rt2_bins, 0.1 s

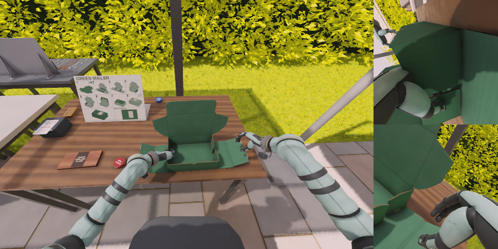R 452 -258 121, 11 33 -94, 96 22 19, 34, tips 13 16 105, 18 63 105, 3 63 105. L 472 94 40, 80 -2 -60, -3 100 -7, 0, tips 11 -33 104, 18 -42 105, 7 -43 106. Base. Head 0 42. Camera 112 -2 620, 69 0 -72, 0 -100 0

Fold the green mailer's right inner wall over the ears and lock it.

0 131 112 120 139 135 126 144 128 128 128 128 128 128 128 128 128 128 128 128 128 128 128 254 128 128 128 128 128 128 128 128 128 128 128 128 128 128
